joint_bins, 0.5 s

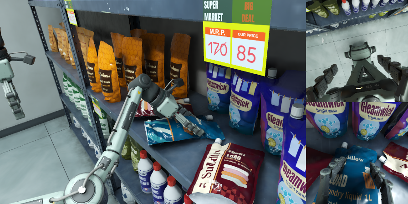R joints 86 23 -60 65 36 -91 -125, 818 -232 928, 62 -30 -72, -43 -90 -1, 78. L joints 148 24 -96 101 -35 98 -102, 333 15 1077, 0 0 -100, 0 -100 0, 116. Torso joints 223. Camera 371 -748 1379, 44 77 -46, 83 -54 -11

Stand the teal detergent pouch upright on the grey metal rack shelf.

129 128 128 128 128 127 128 131 128 128 128 128 128 128 128 255 128
